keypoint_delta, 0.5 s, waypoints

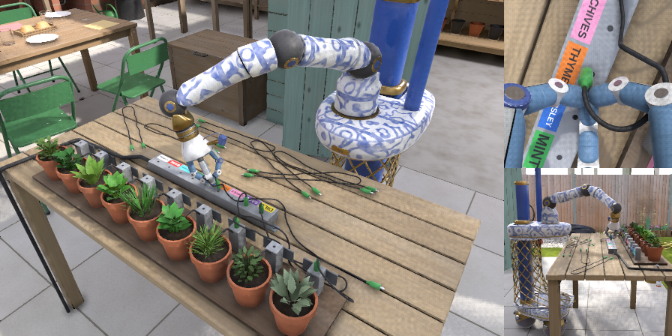R -123 672 868, 37 91 -18, -67 13 -73, 0, tips 0 -9 133, 9 4 133, -2 2 134. Base. Camera 736, -1 58 81, 100 1 0

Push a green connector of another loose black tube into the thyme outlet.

R506498500508499509491502491t500493500i505503500m488506499 B500500500
